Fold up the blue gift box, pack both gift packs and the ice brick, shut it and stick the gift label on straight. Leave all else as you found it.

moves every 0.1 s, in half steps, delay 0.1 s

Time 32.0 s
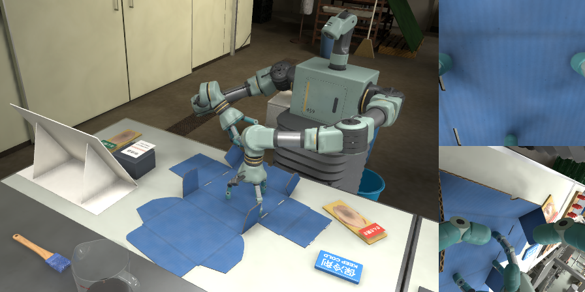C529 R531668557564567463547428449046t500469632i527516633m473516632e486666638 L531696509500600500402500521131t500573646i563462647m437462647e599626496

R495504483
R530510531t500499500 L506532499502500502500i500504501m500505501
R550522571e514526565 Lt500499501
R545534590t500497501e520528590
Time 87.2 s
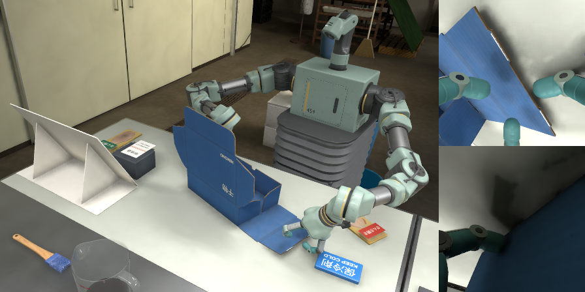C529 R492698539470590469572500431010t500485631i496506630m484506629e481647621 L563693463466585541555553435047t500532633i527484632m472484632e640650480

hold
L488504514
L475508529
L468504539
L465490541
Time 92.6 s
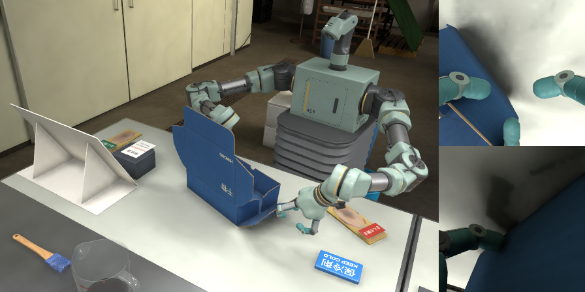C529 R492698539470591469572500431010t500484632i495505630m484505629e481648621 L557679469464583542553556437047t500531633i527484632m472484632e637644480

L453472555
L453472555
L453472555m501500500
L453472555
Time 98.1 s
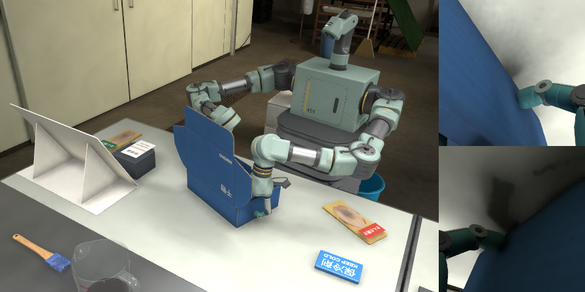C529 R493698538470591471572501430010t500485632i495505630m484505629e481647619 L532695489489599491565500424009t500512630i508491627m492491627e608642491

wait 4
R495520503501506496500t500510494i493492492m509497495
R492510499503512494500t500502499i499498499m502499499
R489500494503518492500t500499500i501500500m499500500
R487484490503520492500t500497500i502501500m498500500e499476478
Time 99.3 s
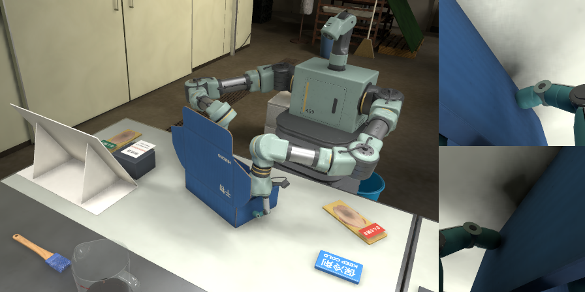C529 R491691537475595480563500422019t500478633i502508630m479509630e481640615 L531695489490599491565500424009t500512630i508490627m492490627e608642491

R519394505518500478500t500481512i533514516m478515514 Li492509493m507509494
R526398502517494480500t500482512i525510514m483511509 L504502503
R554416490511472492500i515507507m491506503
R586438479506448503500m499501501
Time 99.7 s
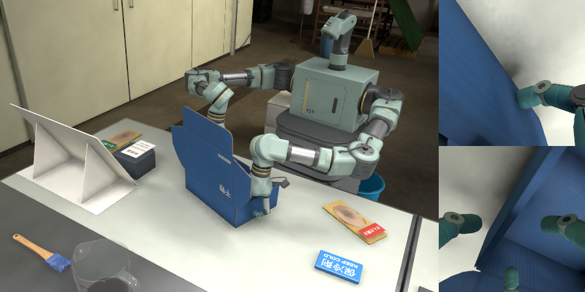C529 R495674538487599489564500423076t500455645i537522646m456524646e481628611 L531695489489599491565500424009t500512630i508490627m492490627e608641491

R610458471502428512500i503501500m503499500 L504502503500500500500
R616466470501422516500
R614468469501420518500
R610470471501420520500
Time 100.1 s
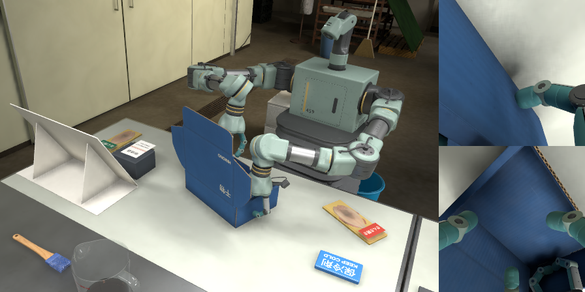C529 R512666533486598486589506454080t500452647i541524646m458524647e484621602 L531695489489599491565500424009t500512631i508490627m492490627e608641491

R606478472501420520500
R604486472503420523500
R602498471503420523500
R598508471504420525500
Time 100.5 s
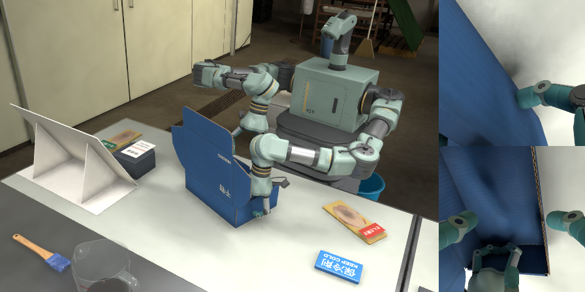C529 R530663528482596479598519499080t500452647i542524646m458524647e490614591 L531695489489599490565500424009t500512631i508490627m492490627e608641491

R592520470504422527500
R588526469504422527500
R584530467506424529500
R579534462506426529500
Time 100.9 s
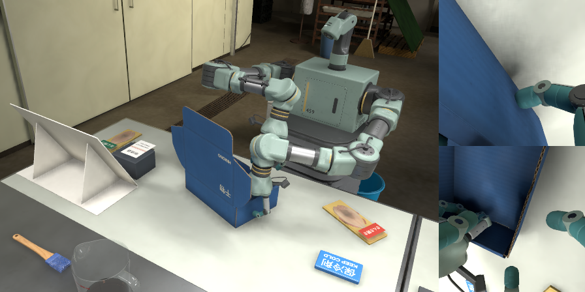C529 R545666523478594472584532543080t500452647i542524646m458524647e499611579 L531695489489599491565500424009t500512631i508490627m492490627e608641491

R568546454506434527500
R553556448505446523500
R533544459504466515500
R516524478
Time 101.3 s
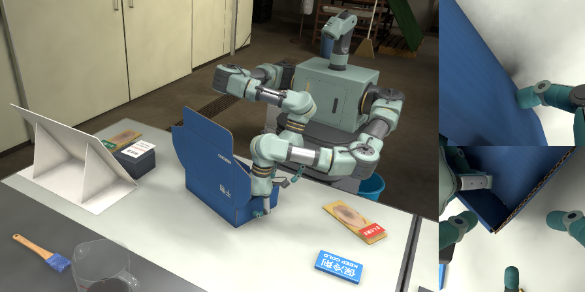C529 R555675514475591467557541571080t500452647i542524646m458524647e509610568 L531695489489599491565500424009t500512631i508490627m492490627e608641491

hold
hold
R502498502
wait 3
R502496502
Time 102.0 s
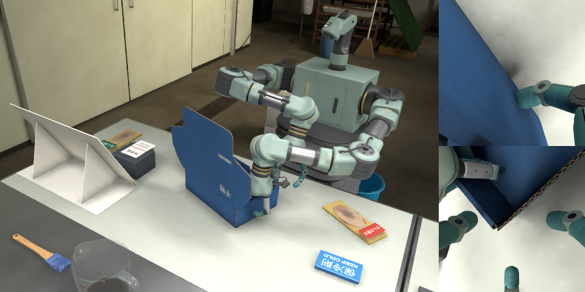C529 R557676513475591466554542573080t500452647i542524646m458524647e511612566 L531695489489599491565500424009t500512631i508490627m492490627e608641491

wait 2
R497508504500498500500 Lt500490494i495507495m504508496
R491520507 Lt500492495i498506497m502506497
R491528507500498500500 Lt500494497i499505499m500505499
R495528505 Lt500495497i501504499m499504500
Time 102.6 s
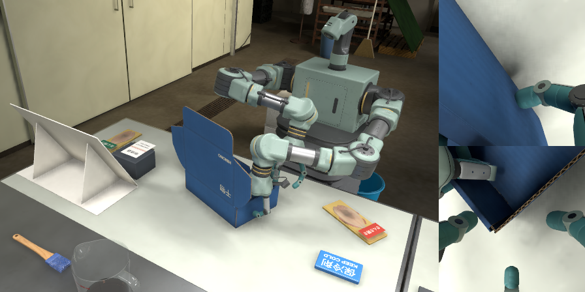C529 R556678513475591466553542574080t500452647i542524646m458524647e511613566 L531695489489599491565500424009t500512631i508490627m492490627e608641491

R500526502 Lt500495498i501503500m498504501
R502526500 Lt500496498i502503501m497503501
R502530502
R500536500 Li502503500
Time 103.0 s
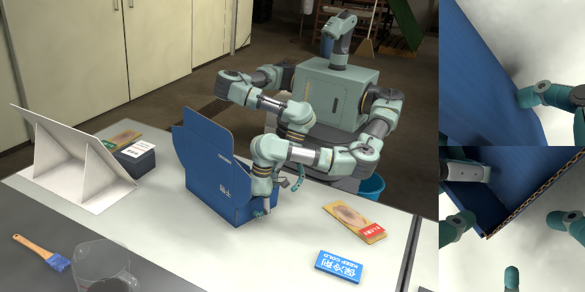C529 R556682513475590464553544573082t500450646i542524646m458524647e510615566 L532695489489599490565500424010t500512631i508490628m491490628e608641491

R498534500t500504501 Lm498503500
R496530499t500506501 Lt500497499i502502500m498503500
Rt500507501
Rt500509501
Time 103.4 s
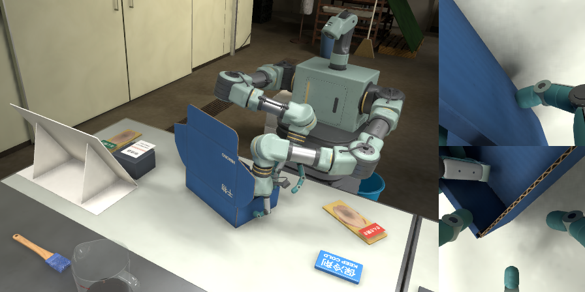C529 R556683513473588462552547572084t500447646i542524646m458524647e510616566 L532695489489599490565500424011t500512631i509490629m490490629e608642491

Rt500510502
Lm498502500
Rt500511502
Rt500512501
R496516501t500501502i509505500m491505500 Lt500494496i497504496m503504497
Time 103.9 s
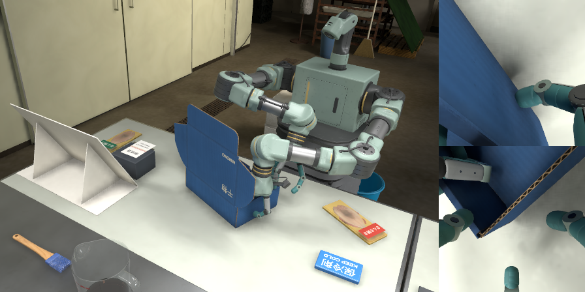C529 R556683513473588461551548571083t500448646i542524646m458524647e510616566 L532695489489599491565500424011t500512631i510490629m489490629e608642491

R498498500513500494500t500489502i516509500m484509500 Lt500490493i491507492m509508493
R500478498t500478501i522512500m479513500 Lt500489493m510508492
R503460496t500479500i516509500 Lt500488494i491508493m510509493
R503444509t500485498m492505499 Lt500488494m507509494
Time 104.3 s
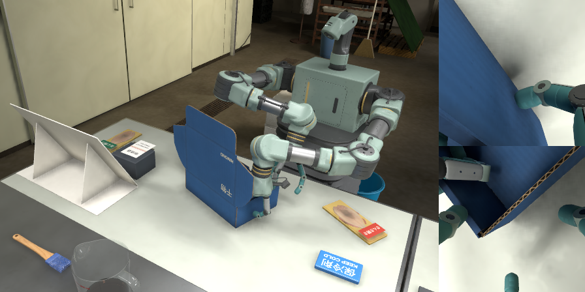C529 R556682513474589464552545573113t500436648i556533647m443533647e510616566 L532695489490599491565500424009t500512630i507490627m492490628e608642491

R497440534502498498500t500495499
R492440553t500500499 Lt500488493i493509493m507510493
R486444565
R474452577501508496500t500502500
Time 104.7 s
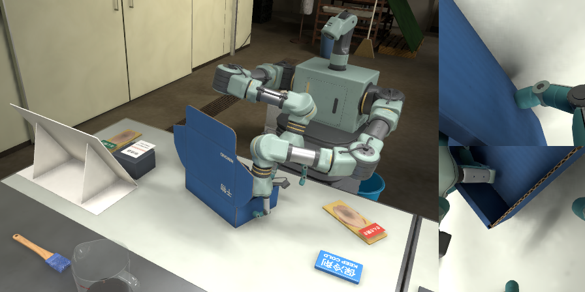C529 R555673517475591465552543574135t500423647i565537647m435538647e509609569 L532695489490599491565500424008t500511631i506490628m492490629e608642491

R452466600502522488500t500501500
R431478617501534482500
R419484629501540478500
R408488625501542478500 L503500509500498500500
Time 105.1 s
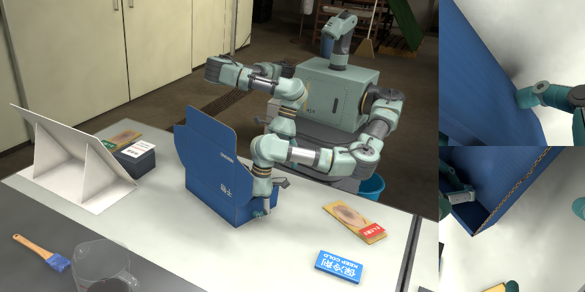C529 R549667532477592468561539569134t500425647i565537647m435538646e499606580 L532695489490599491565500424008t500511631i506489628m492490629e608642491

R395486613503544478500 L507500517500494500500
R387486602503546480500 L510500528500490500500
R383486599505544481500 L511500532500488500500
R383488601505544483500 L511500534500486500500e502500500
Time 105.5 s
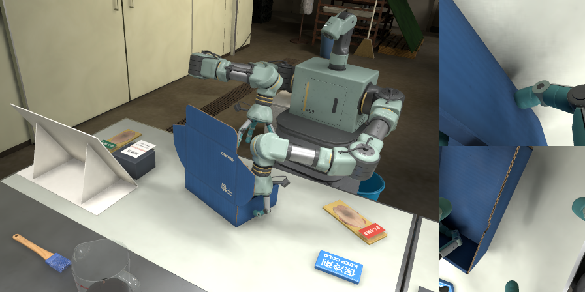C529 R531665552482595473581530551134t500425647i565537647m435538646e484610606 L532695491490599490567499425008t500511631i506490628m493490629e608642491

R385488603505544483500 L511500534500486500500e500496500
R378490594504544485500 L513500536502486500500e500498500
R367490576506544485500 L513500536502486500500e498502502
R353492558506544485500 L513500536502486500500
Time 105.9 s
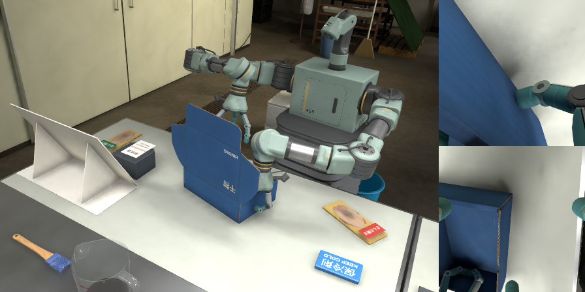C529 R511663569486597480594519529134t500425647i565537647m435538646e479615637 L533695496491599489572499431008t500511631i506490628m493490629e608641490

R344492542506546487500 L511500534500486500500
R339492533506546487500 L509500530500488500500t500488492i494510494m506511493
R336494529508546489500
R332494526508546489500
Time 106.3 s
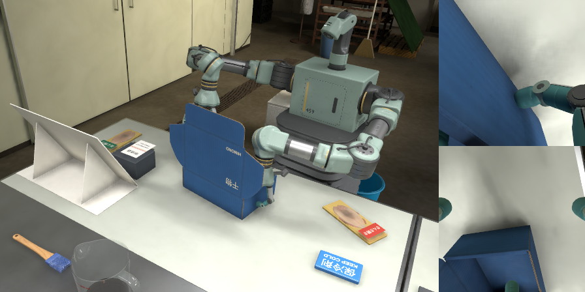C529 R486662577491599486599509504134t500425647i565537647m435538646e480618653 L535695502492599489577499437008t500511631i506490628m493490629e608641491

R330494524509546491500
R333494520509544491500
R337496519509544491500
R349496519509540493500
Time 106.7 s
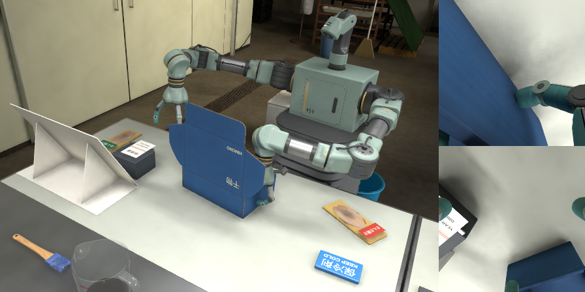C529 R457662582496600493597502478134t500425647i565537647m435538646e480617652 L535695503492599489578499438008t500511631i506490628m493490629e608642491

R372496516507534497500
R393496514506528499500
R405496511506526499500
R428496507506520499500
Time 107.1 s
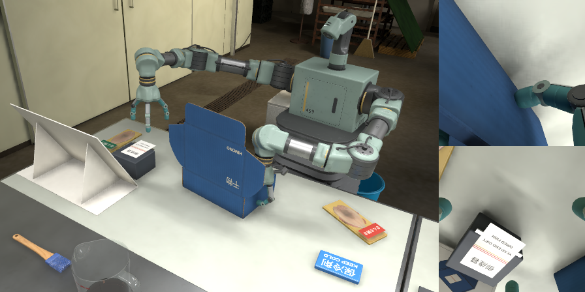C529 R433662585500600497591499458134t500425647i565537647m435538646e479614640 L535695503492599489578499438008t500511631i506490628m493490629e608642491

R459496502
hold
hold
hold
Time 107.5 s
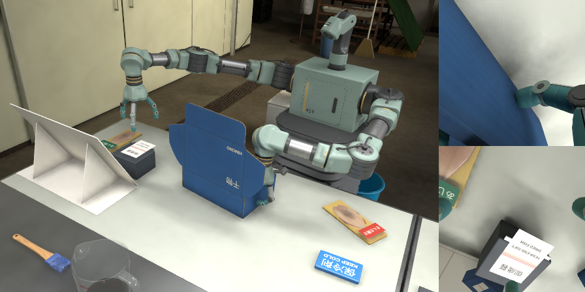C529 R424662586501600500587499450134t500425647i565537647m435538646e479613629 L535695503492599489578499438008t500511631i506490628m493490629e608642491

hold
Lt500487491i495509495m506511492
hold
R506496499
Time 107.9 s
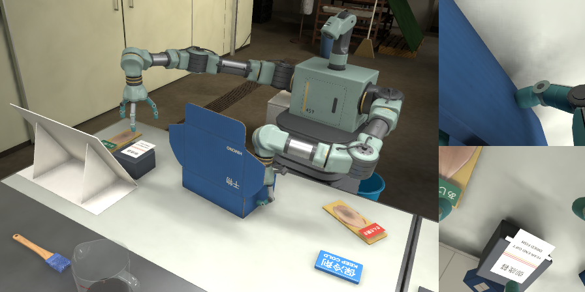C529 R424662586500600500587500450134t500425647i565537647m435538646e479613629 L535695503492599489578499438008t500511631i506490628m493490629e608642491

R508496499
hold
hold
hold
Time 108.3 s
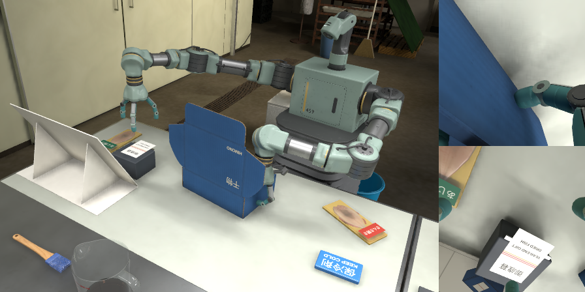C529 R424662586500600500587500450134t500425647i565537647m435538646e479613629 L535695503492599489578499438008t500511631i506490628m493490629e608642491

R504496501 Lt500490493i496506496m505509494
Lt500497498i499502499m502503498
Lt500501500i501500500m499500500
Lt500502500i502499500m498499500
L502498502t500503500i503498500m497498500
L502492502t500504500i504498500m496498500
L500462500t500515501i515495503m485495503
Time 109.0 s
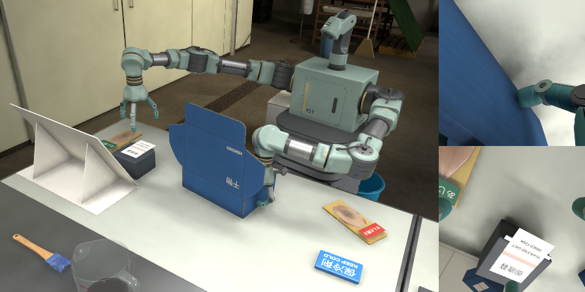C529 R424662586500600500587500450134t500425647i565537647m435538646e479613629 L535695503492599489578499438012t500514631i508489628m491489629e608642491

L498430500t500519503i522492510m479492510
L498404500t500519510i526490518m479492515
L498394502t500525513i522490513m476489513
L498392502t500527511i521490507m476488508
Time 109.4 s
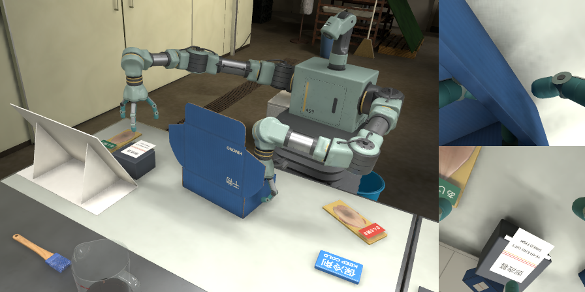C529 R424662586500600500587500450134t500425647i565537647m435538646e479613629 L535687503492599489578500438052t500533636i529481639m471481639e607636490

L504398499500504500500t500529505i525487502m474486503
L543428486500524498500t500524501i523488501m478488501
L589462472499546494500t500516500
L626490459499564492500
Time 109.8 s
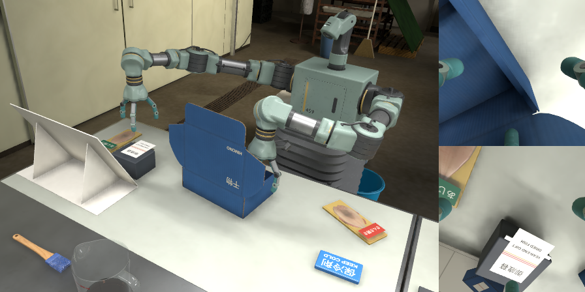C529 R424662586500600500587500450134t500425647i565537647m435538646e479613629 L535670503492599489576499435119t500567647i558466647m441466647e608624490

L639500455500570490500
L641502455500572490500t500501500
L640502459500574490500
L640502459500574490500
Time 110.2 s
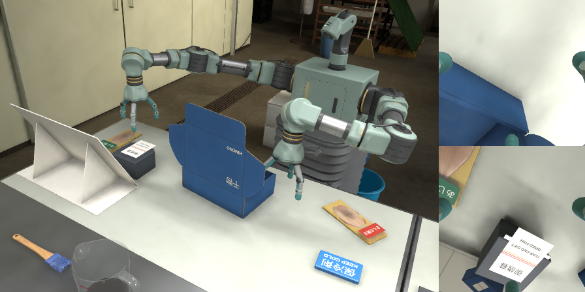C529 R424662586500600500587500450134t500425647i565537647m435538646e479613629 L557669495493599491546496411134t500575647i564463646m435462647e628621481

L640502457500574490500t500499500
L640502457499574492500
L640504457501574492500
L640502457501574492500
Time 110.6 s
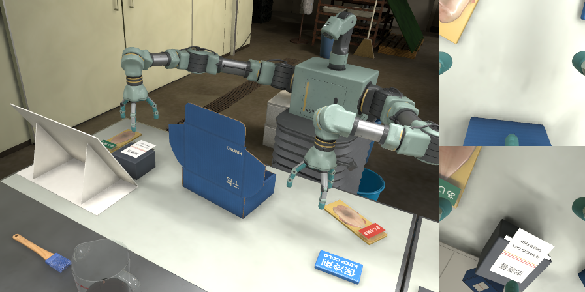C529 R424662586500600500587500450134t500425647i565537647m435538646e479613629 L580670488495600493504494400134t500575647i564463646m435462647e652619477

L640502457501572492500
L638502457501574492500
L640504457503574492500
L638502457503574494500
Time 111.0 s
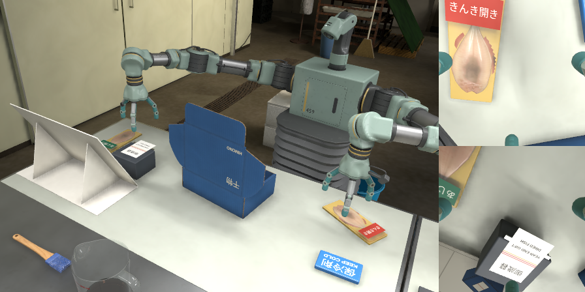C529 R424662586500600500587500450134t500425647i565537647m435538646e479613629 L604671481497600496462495408134t500575647i564463646m435462647e676617480

L640502457503574494500
L640502457503574494500
L632504460503570494500
L593502472503550496500
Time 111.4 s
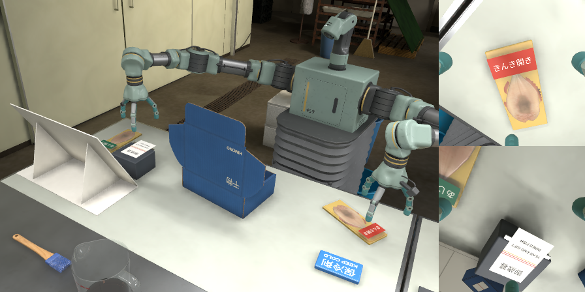C529 R424662586500600500587500450134t500425647i565537647m435538646e479613629 L627672473499600499427498432134t500575647i564463646m435462647e697618488

L549500487500528498500
L517498497
hold
hold
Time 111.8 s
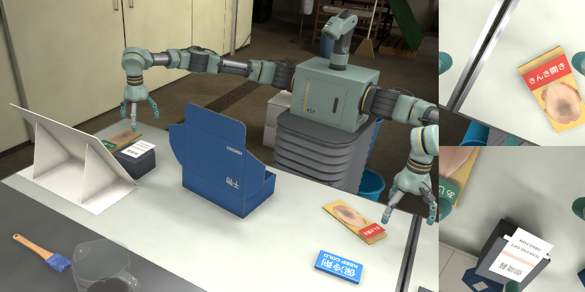C529 R424662586500600500587500450134t500425647i565537647m435538646e479613629 L639672470500600500414500450134t500575647i564463646m435462647e705620492

L500498502500500500500
B500496500
B498484500
B497469500
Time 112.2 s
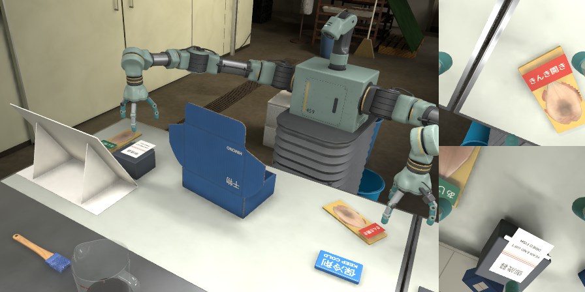C529 R424662586500600500587500450134t500425647i565537647m435538646e479613629 L639672470500600500413500450134t500575647i564463646m435462647e705620493

B496456501
B496449501
B495449501
B496457500
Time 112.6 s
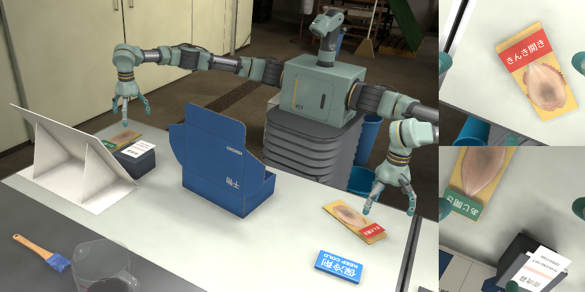C529 R411662598500600500587500450134t500425647i565537647m435538646e466613641 L626672482500600500414500450134t500575647i564463646m435462647e692619504

L511502496 B497472500
B499489500
hold
hold
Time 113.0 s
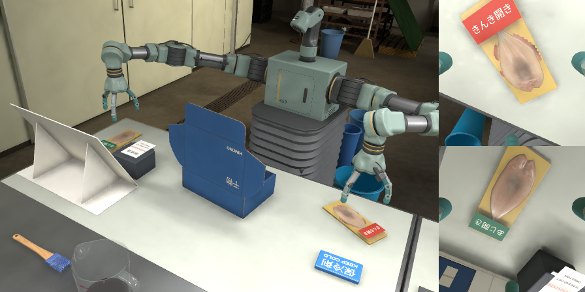C529 R401663607501600500587499450134t500425647i565537647m435538646e457613650 L616672492501600499414500450134t500575647i564463646m435462647e684620514

hold
hold
hold
hold
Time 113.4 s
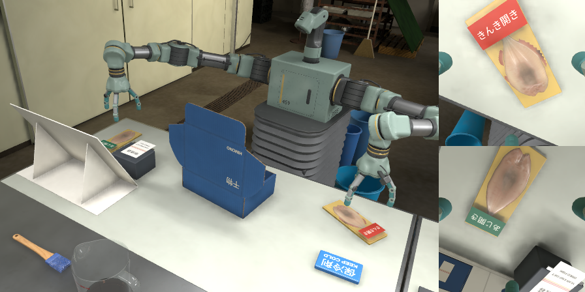C529 R403662605500600500587500450134t500425647i565537647m435538646e457613649 L618672490500600500414500450134t500575647i564463646m435462647e684619513

hold
hold
R501534506
R496568512
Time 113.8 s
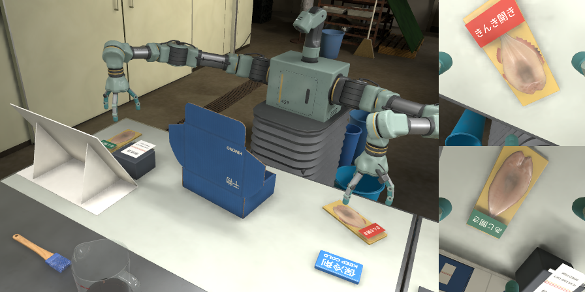C529 R402662606500600500587500450134t500425647i565537647m435538646e457613649 L617672490500600500414500450134t500575647i564463646m435462647e684619513

R496568514
R498538510
R501510504
hold
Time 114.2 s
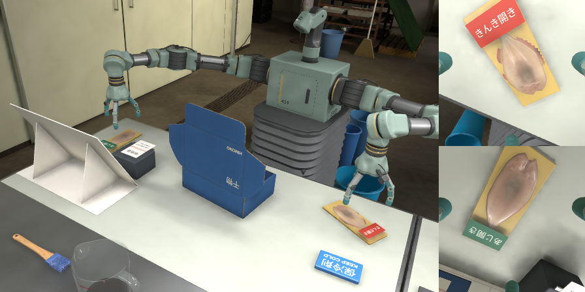C529 R401672608500600500587500450134t500425647i565537647m435538646e456618651 L617672490500600500414500450134t500575647i564463646m435462647e684620513

hold
hold
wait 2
R499498504
hold
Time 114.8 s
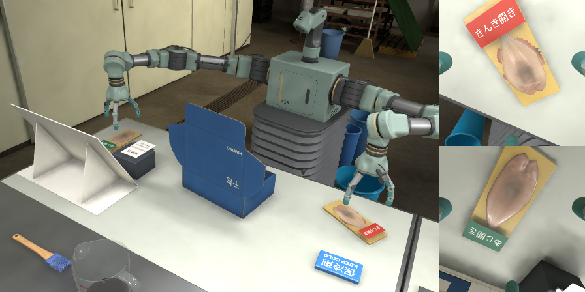C529 R401672608500600500587500450134t500425647i565537647m435538646e456619652 L617672490500600500414500450134t500575647i564463646m435462647e684619513

hold
R502498502
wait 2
R506524499500502502500 L503524505
R509550495 L505550505500498500500
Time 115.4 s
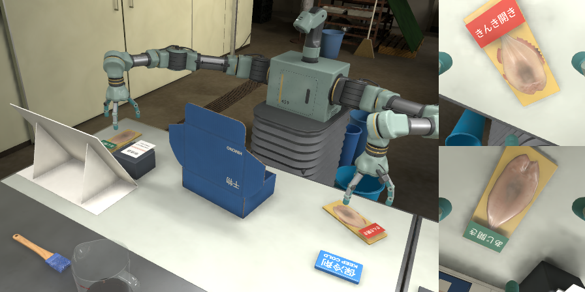C529 R401672608500600500587500450134t500425647i565537647m435538646e456619651 L617672490500600500414500450134t500575647i564463646m435462647e684619513

R509572493500504500500 L507572505
R507576495 L505578505500496500500
R505578497 L504578503
R504576501 L504576503
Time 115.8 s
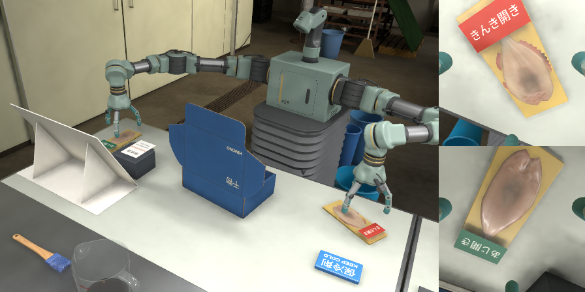C529 R402682607500600500586500449134t500425647i565537647m435538646e456624652 L618682491500600500414500449134t500575647i564463646m435462647e684623513

R504564503 L502564502500500502500
R504546503 L502548502
R502526502 L502526502
hold
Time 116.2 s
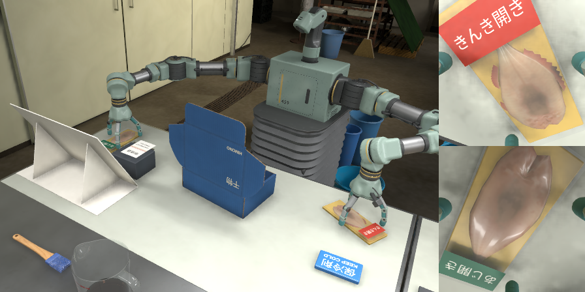C529 R402694607500600500586500449134t500425647i565537647m435538646e456630653 L618694491500600500415500448134t500575647i564463646m435462647e684627513

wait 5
L502496502
hold
hold
L502496500
hold
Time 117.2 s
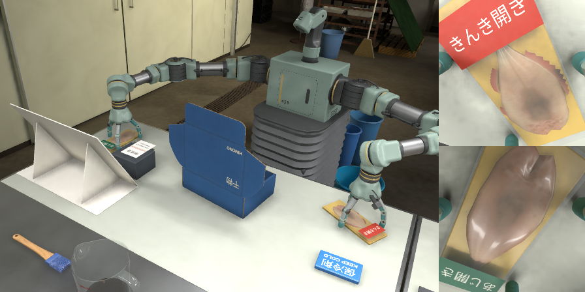C529 R402695607500600500586500449134t500425647i565537647m435538646e456631652 L618695491500600500414500448134t500575647i564463646m435462647e685627513

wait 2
Rt500505500i496498500m505497500 L502500502t500495500i495503500m504502500
hold
Ri496498500m504497500 Li495503500m503502500
Rt500502500i496498500m504497500 Lt500498499i495503500m503502499
Rm504497500 Li495503500m503502499
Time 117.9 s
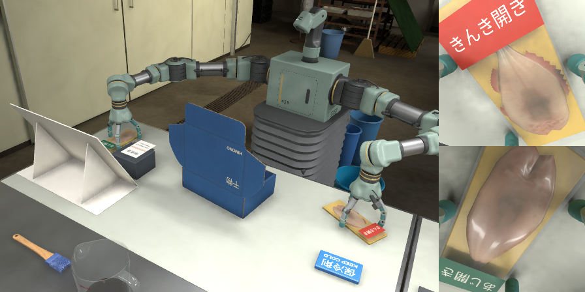C529 R402695607500600500586500449123t500430647i561535647m440535647e456631652 L618695491500600500415500448124t500570647i559466646m439465647e685627513

Rt500502500i496498500m505497500 Lt500498500i495503500m504502500
Rt500503500i496498500m505498500 Lt500497500i495503500m505503500
Rt500501500i496498500m505498500 Lt500496500i495503500m505503500
Rt500498500i496498500m505497500 Lt500496500i495503500m505503500
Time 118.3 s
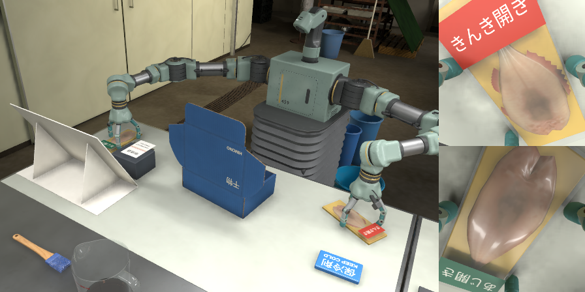C529 R402695607500600500586500449115t500432647i557533647m445532646e456631652 L618696491500600500415500448114t500567647i554469646m443467647e685627513

Ri496498500m505497500 Lt500501500i499500500m505503500
Ri496498500m505497500 Li501500500m505503500
Ri496498500m505497500 Lm505504500
Ri496497500m505497500 Lm505504500
